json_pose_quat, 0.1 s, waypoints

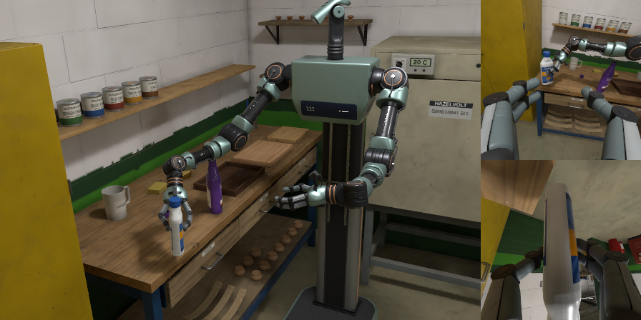R 712 -362 161, 59 38 -71, -56 83 -3, 39, tips 0 -29 145, 12 27 147, -12 27 146. L 613 6 306, 7 -98 -18, -99 -8 8, 63, tips 0 41 146, 12 -40 147, -12 -40 147. Camera 1877 536 947, -82 -45 -35, -46 89 -4
{"right": {"position": [0.712, -0.362, 0.161], "rotation": [0.367, -0.278, 0.882, 0.100], "gripper": 0.039, "thumb": [0.000, -0.029, 0.145], "index": [0.012, 0.027, 0.147], "middle": [-0.012, 0.027, 0.146]}, "left": {"position": [0.613, 0.006, 0.306], "rotation": [0.457, 0.581, -0.501, 0.451], "gripper": 0.063, "thumb": [0.000, 0.041, 0.146], "index": [0.012, -0.040, 0.147], "middle": [-0.012, -0.040, 0.147]}}

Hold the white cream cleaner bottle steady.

{"right": {"position": [0.696, -0.294, 0.170], "rotation": [0.350, -0.403, 0.834, 0.139], "gripper": 0.024, "thumb": [0.000, 0.004, 0.131], "index": [0.012, -0.002, 0.136], "middle": [-0.012, -0.001, 0.136]}, "left": {"rotation": [0.459, 0.582, -0.499, 0.448], "gripper": 0.064}}
